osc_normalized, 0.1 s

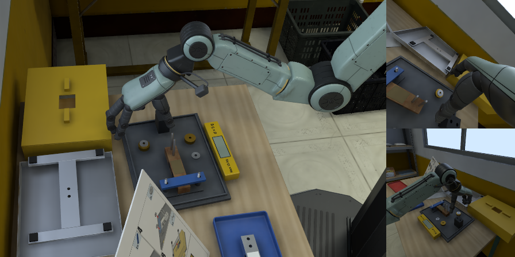R 655 173 90, 0 0 -100, 89 46 0, 115, tips 20 -13 148, 30 120 151, 8 126 150, -13 48 79. Base. Camera 444 925 951, 8 -67 -74, -98 -20 8

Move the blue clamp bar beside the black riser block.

[-0.006, 0.007, 0.056, 0.000, 0.000, 0.000, -1.00, 0.000, 0.000, 0.000, 0.000, 0.000, 0.000, 0.000, 0.000, 0.000, 0.000, 0.000, 0.000, 0.000, 0.000, 0.000]
